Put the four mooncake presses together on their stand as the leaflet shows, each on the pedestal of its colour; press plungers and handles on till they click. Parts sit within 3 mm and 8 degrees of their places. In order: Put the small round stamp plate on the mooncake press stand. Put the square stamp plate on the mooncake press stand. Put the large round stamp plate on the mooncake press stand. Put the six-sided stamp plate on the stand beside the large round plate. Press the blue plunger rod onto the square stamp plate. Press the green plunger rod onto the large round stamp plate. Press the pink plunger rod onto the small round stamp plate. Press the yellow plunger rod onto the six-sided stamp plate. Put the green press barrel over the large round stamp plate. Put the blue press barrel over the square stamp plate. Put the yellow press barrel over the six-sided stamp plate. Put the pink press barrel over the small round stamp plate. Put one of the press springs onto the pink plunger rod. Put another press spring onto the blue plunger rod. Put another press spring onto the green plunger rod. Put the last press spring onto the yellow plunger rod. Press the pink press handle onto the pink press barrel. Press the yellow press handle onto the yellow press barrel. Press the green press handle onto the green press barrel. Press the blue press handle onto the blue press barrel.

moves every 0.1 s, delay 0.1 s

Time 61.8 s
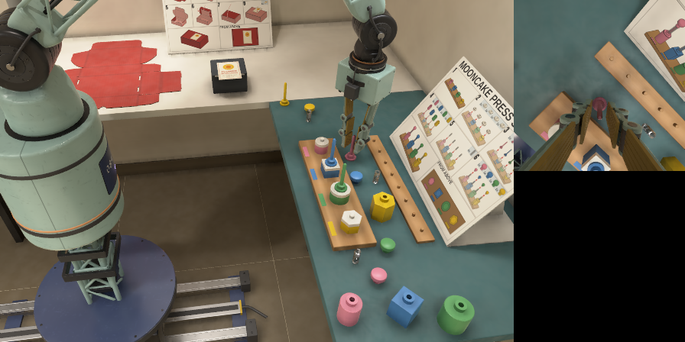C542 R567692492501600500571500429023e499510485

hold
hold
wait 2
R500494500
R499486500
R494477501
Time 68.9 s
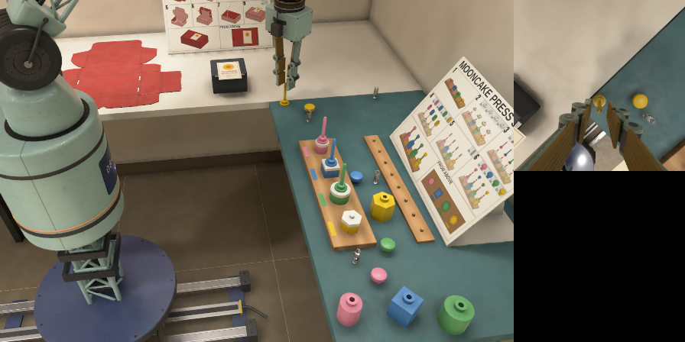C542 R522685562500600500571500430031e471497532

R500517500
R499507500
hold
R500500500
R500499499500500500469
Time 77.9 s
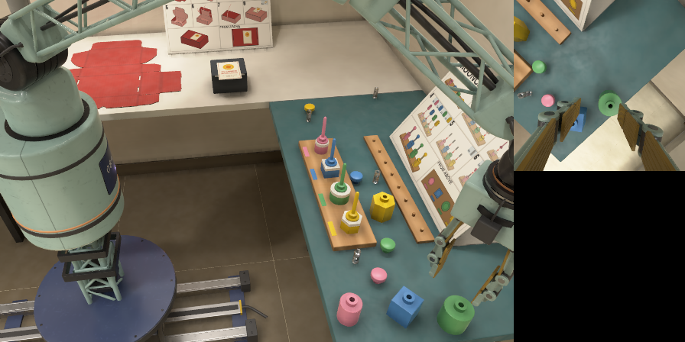C542 R595676367498600502571503430073e502534411

R506514492
R502508498
R501503499
hold
hold
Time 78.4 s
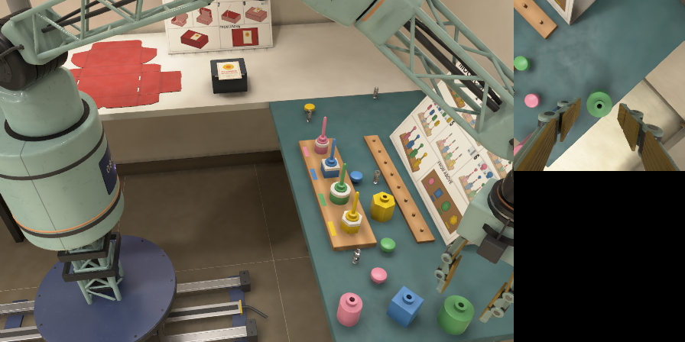C542 R598681363500600500571500430073e504541408

R500507500
R500514500
R500523500
R500525501
R500521501
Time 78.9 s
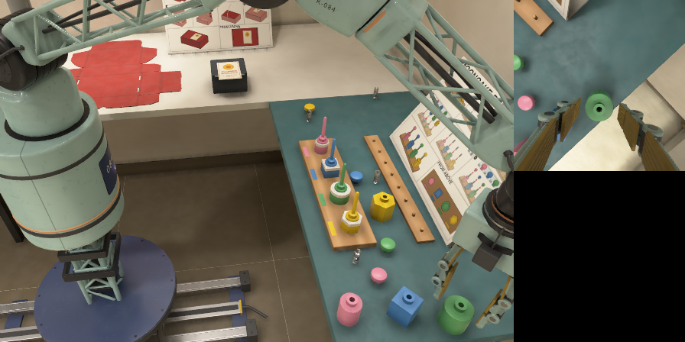C542 R598687363500600500571500430073e505543408

R500515500
R500507500
hold
hold
R500499499500501500471
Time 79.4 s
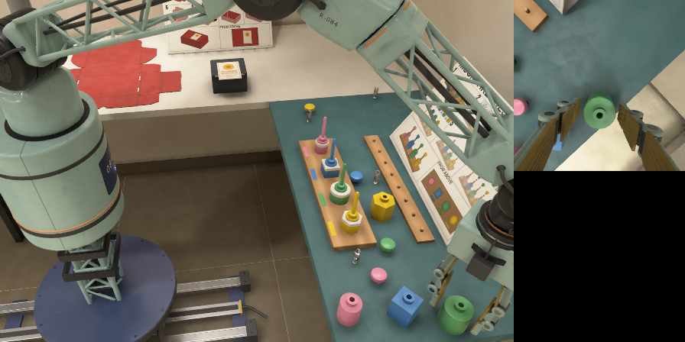C542 R598693364500600500571500430073e507547407

hold
R500500500
hold
hold
hold
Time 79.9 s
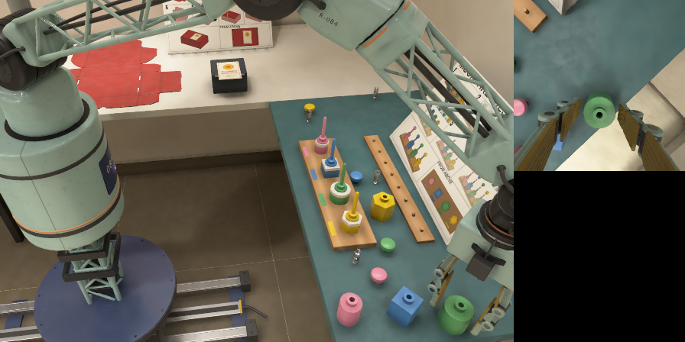C542 R598693363500600500570500429073e507547407

hold
hold
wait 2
R500493501
R499485503
R496475512
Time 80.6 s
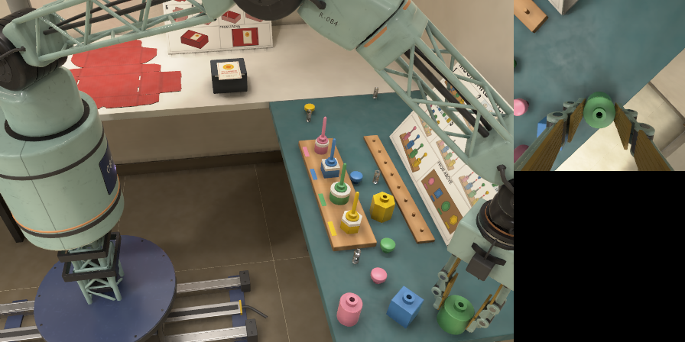C542 R598693363500600500570500429056e506547407

R492471523
R487470536
R485473544
R484478548
R483481549
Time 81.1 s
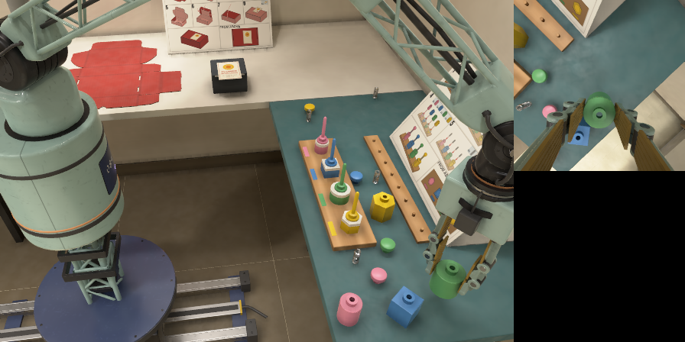C542 R593678378502600499570498429056e501528417

R481483549
R479483548
R477482548
R476482547
R475482546
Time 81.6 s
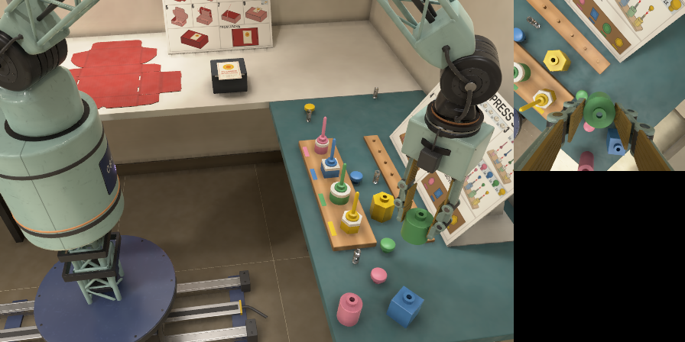C542 R582669404502600499570498429056e493509433

R474483544
R472482544
R470482543
R468483543
R469485542
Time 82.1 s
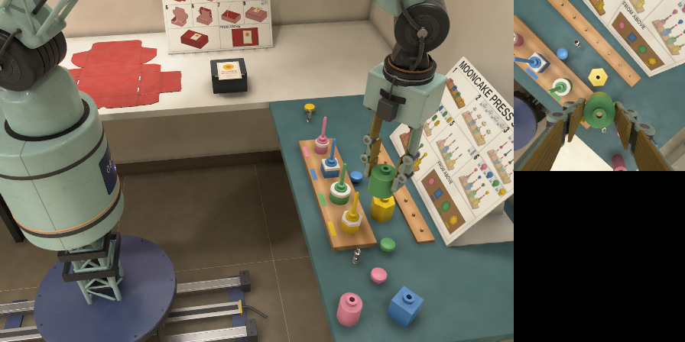C542 R567659428502600499570498429056e481493447

R471491538
R475497533
R483505522
R491508512
R498507503
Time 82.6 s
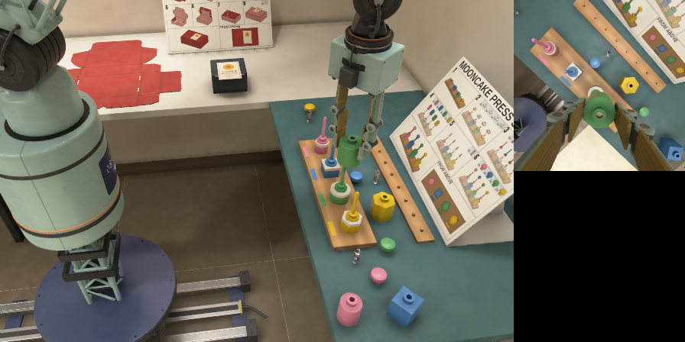C542 R552655446501600499570498429056e472484458

R500503500
hold
hold
R500507500
R500514501
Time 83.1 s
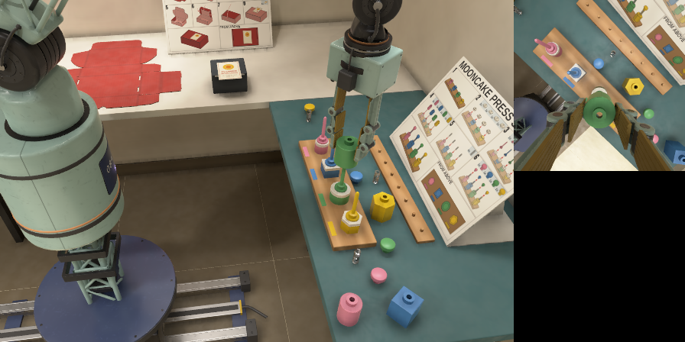C542 R552657447500600500570500429056e474485457

R501523501
R500527500500499499500
R500527500
R499522500500500499500
R500519500
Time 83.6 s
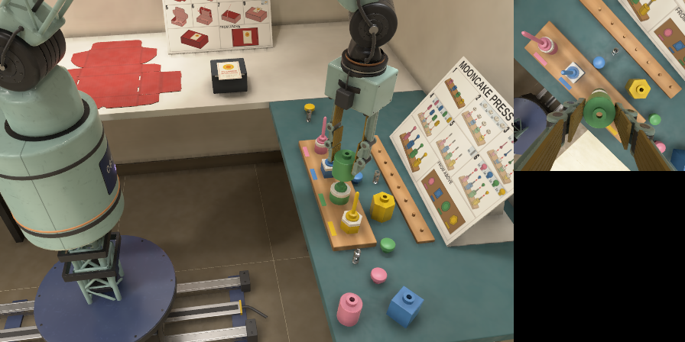C542 R552669447500600500571500430056e480491457

R500519500
R500518500
R500518500
R500519500
R500518500
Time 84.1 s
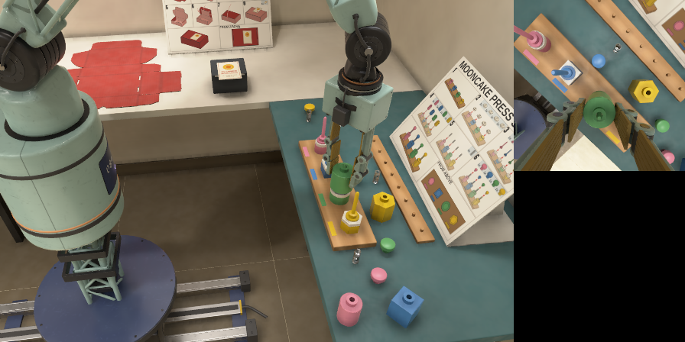C542 R552679447500600500571500429056e487497456

R500517500
R500516500
R500512500
R500509500
hold
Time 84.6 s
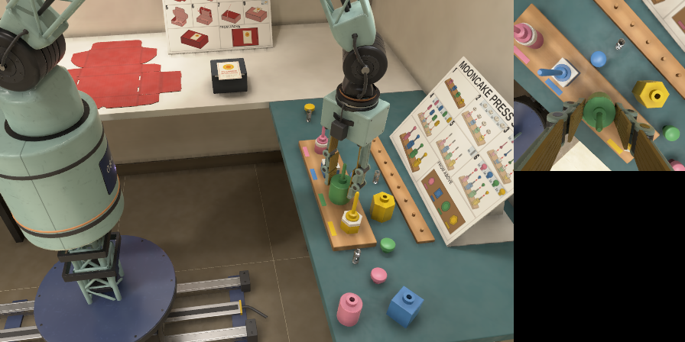C542 R552688447500600500571500429056e492502455

hold
R500501500
hold
R500500500
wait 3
R500500500500500500514
R500500500500500500513
hold
hold
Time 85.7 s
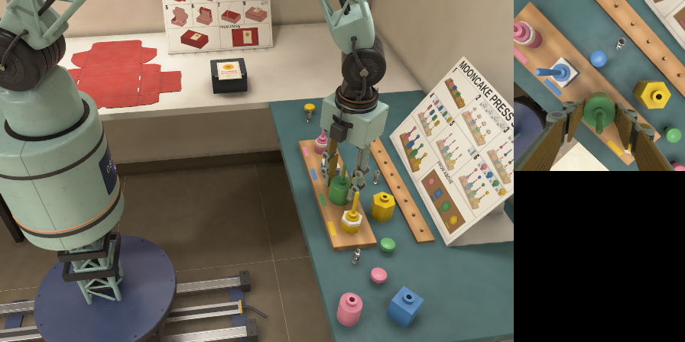C542 R552689447500600500571500429063e492503455

hold
R500495500
R500487500
R500474500
R500463500
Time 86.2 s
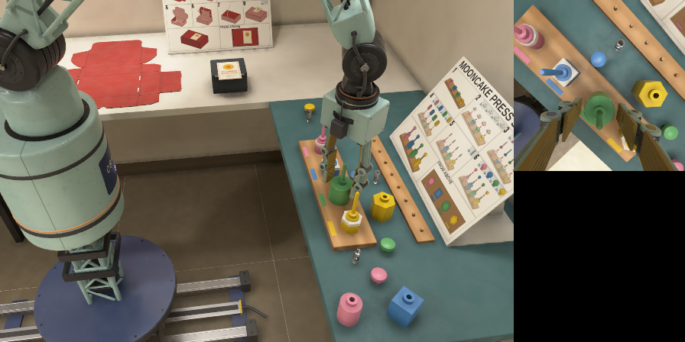C542 R552685447501600500571500429069e490501455

R500455500
R500455498
R501463489
R502474477500500501495
R503487462
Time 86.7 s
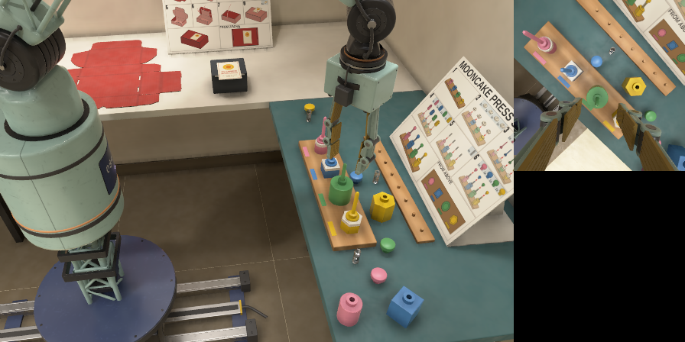C542 R552663444501600500571499429069e478488456

R504496452
R505503446500500501500
R506506445
R508508445
R510508445
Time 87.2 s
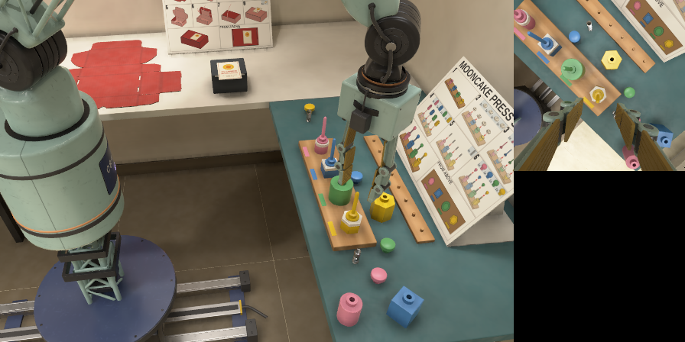C542 R555662417500600501571501429064e477491441

R513508446
R516508447
R519509448
R521510450
R522512451
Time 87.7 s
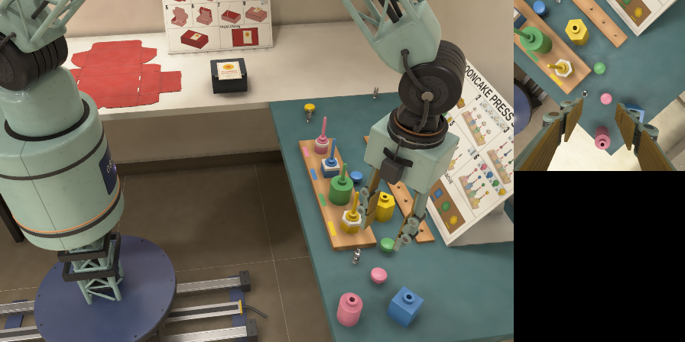C542 R563667389499600502571502430064e483502424

R522516452
R519523461
R514528471
R509526483
R504519492
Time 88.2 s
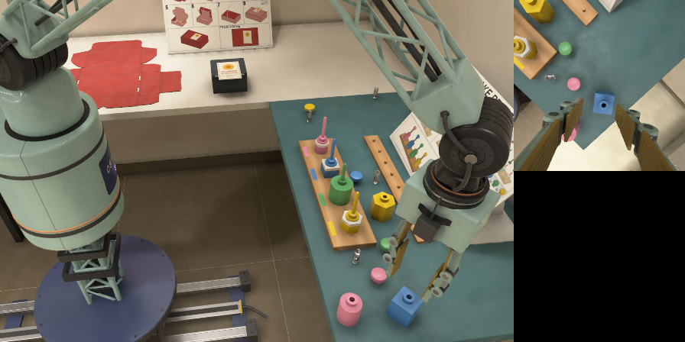C542 R573677369499600502571502430064e491518411

R501510498
hold
hold
hold
R501507501
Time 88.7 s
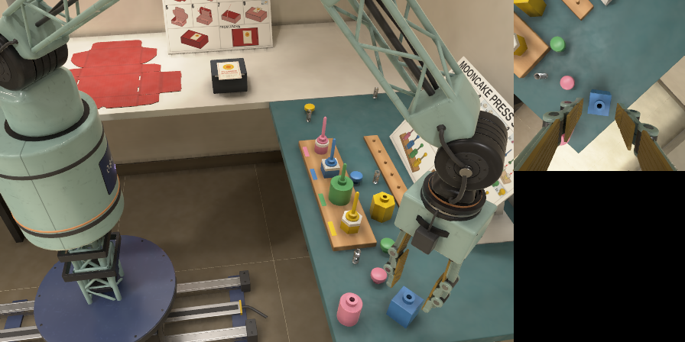C542 R573681368500600500571500429064e492521409

R501514501
R501522500
R500524500
R500521500
R500515500
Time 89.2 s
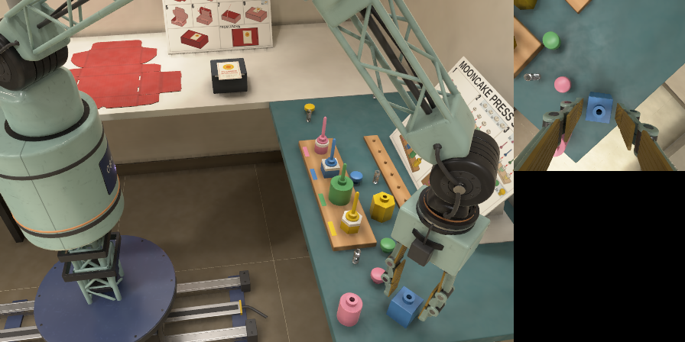C542 R574691368500600500571500429064e495526408

R500507500
hold
hold
R500500500500500500471
R500500500
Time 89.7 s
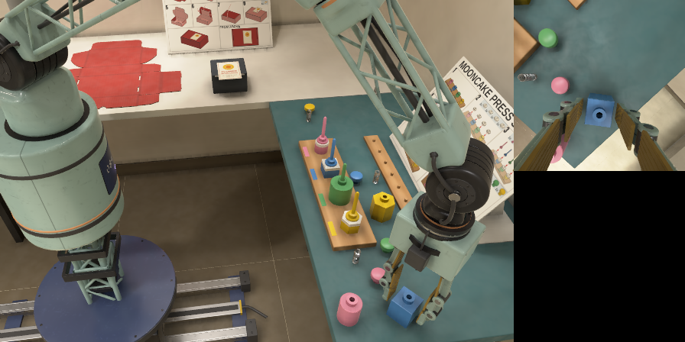C542 R574693368500600500571500429064e496528408

hold
hold
hold
hold
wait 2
R500493500
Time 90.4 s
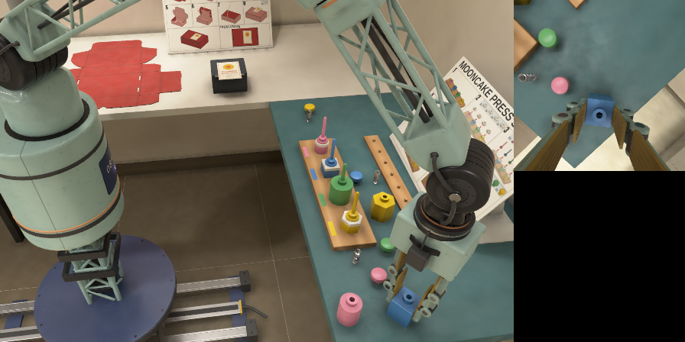C542 R574693368500600500571500429045e497528408

R500485502
R500475507500501500500
R501470513500502500500
R501469524500504501500
R501471534500506501500
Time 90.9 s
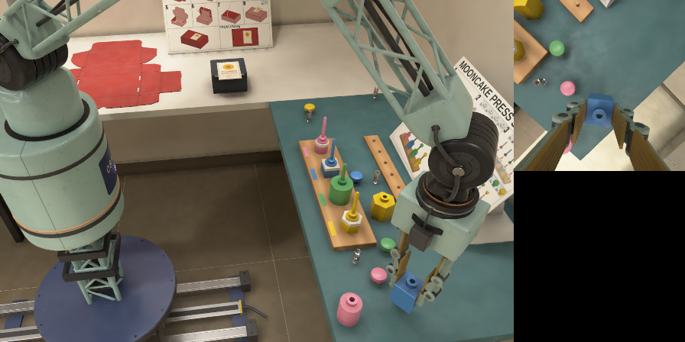C542 R574684371501600500570499428045e493521411

R502477542500508501500
R502481547501509501500
R502485550502510501500
R502487551502510501500
R500488551502509501500
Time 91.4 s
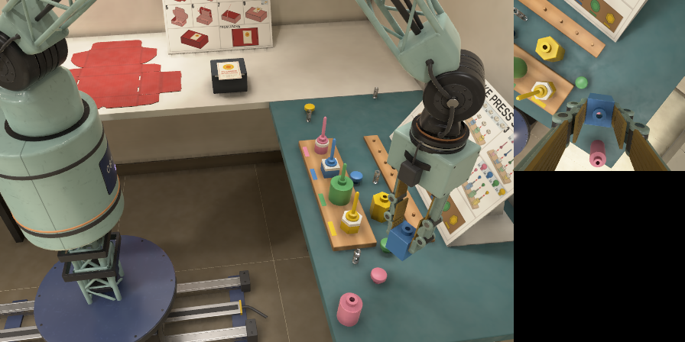C542 R575672393501600499558498418045e490509426

R498488551501509501500
R494487550501510501500
R492487550501510501500
R489487549502510501500
R486487549502509501500
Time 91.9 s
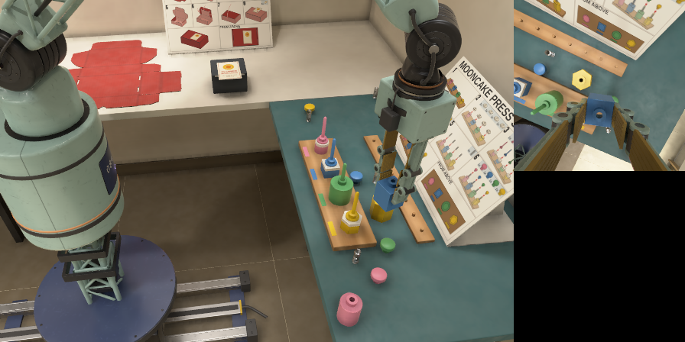C542 R572664423501600498540498408045e487500443

R482487548502509501500
R480487547502510501500
R478487546502510501500
R477487545502509502500
R475489545501508502500
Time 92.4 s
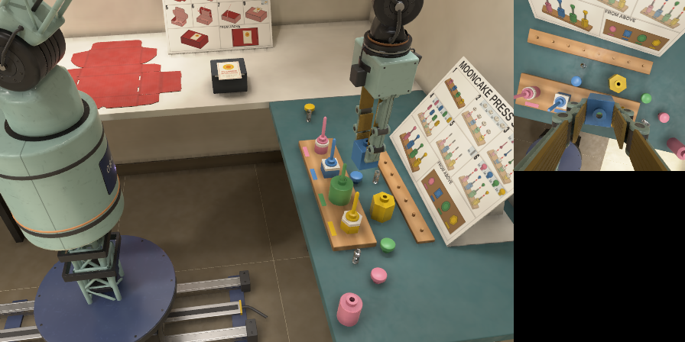C542 R561657449501600499523498403045e479489458

R475491544501507502500
R478496540502505501500
R482502533502503501500
R488507521
R494509511
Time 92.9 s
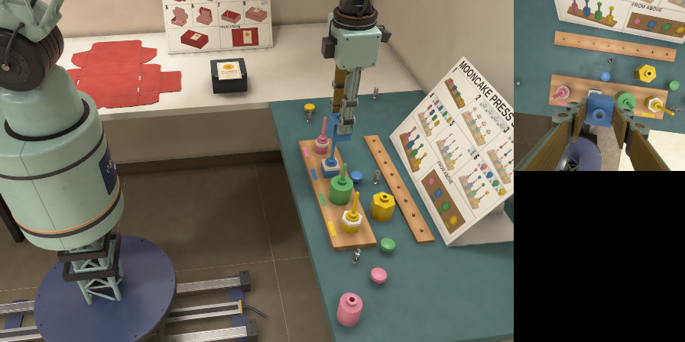C542 R549655469501600499513499401045e471482470

R499507503
R500503501
hold
hold
R501506500
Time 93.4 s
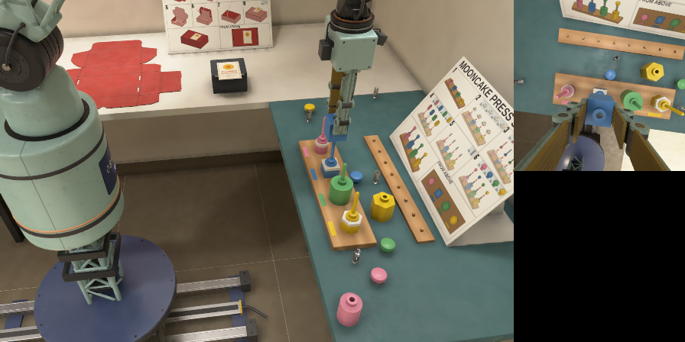C542 R548657471500600500513500401045e472483471

R501514500
R501523500
R500527500
R500526500
R499523500
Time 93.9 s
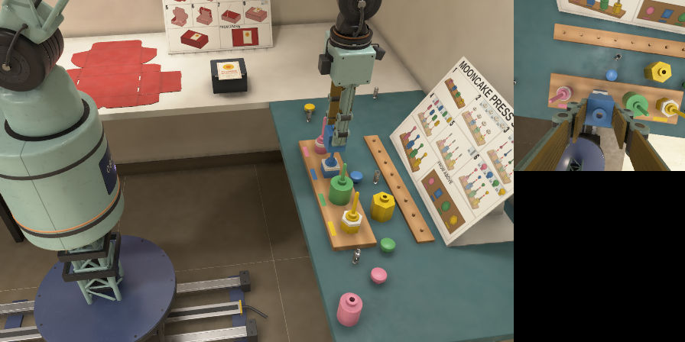C542 R549667471499600500513500401045e478487471

R500520500
R500518500
R500518500
R499518500
R500518500
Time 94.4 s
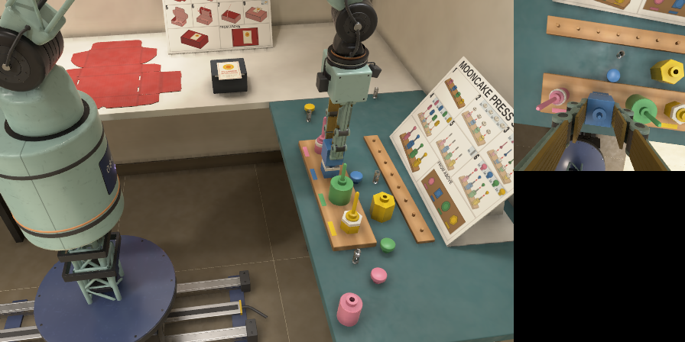C542 R549678471500600500513500401045e484493471

R500518500
R500517500
R500516500
R500513500
R500509500
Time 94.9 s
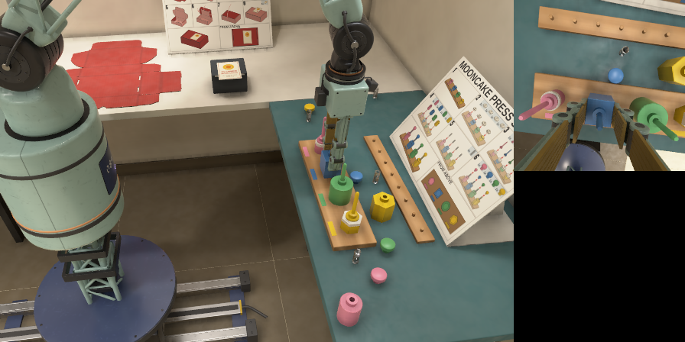C542 R549688471500600500513500401045e490499471

hold
R500501500
hold
hold
R500501500500500500515
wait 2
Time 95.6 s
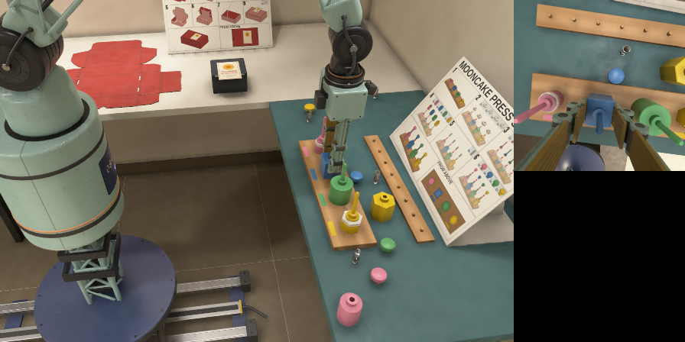C542 R549689471500600500513500401045e492501471

hold
hold
hold
R500496500
R500489500
R500477500
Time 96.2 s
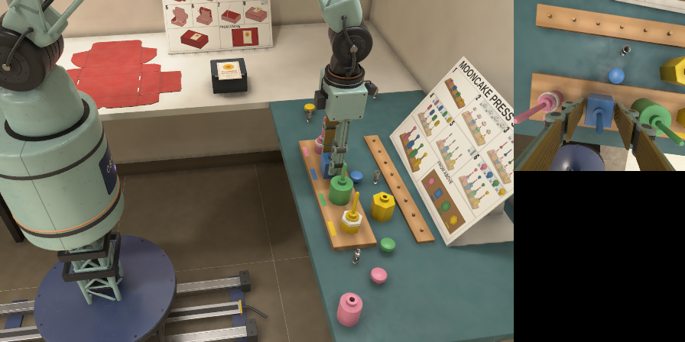C542 R549689471500600500513500401060e491501471

R500464500
R500457500
R501456499
R505463494500499501500
R510473487500497501500
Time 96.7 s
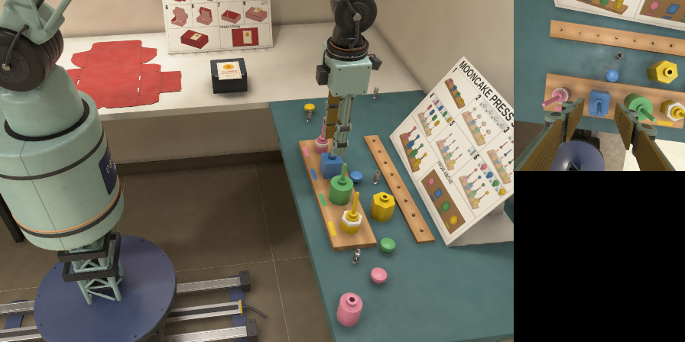C542 R549672471501600500513500401060e480489471

R518487477500494501507
R527498467500491501500
R532506461500488501500
R534512458500488500500
R533517458499488499500
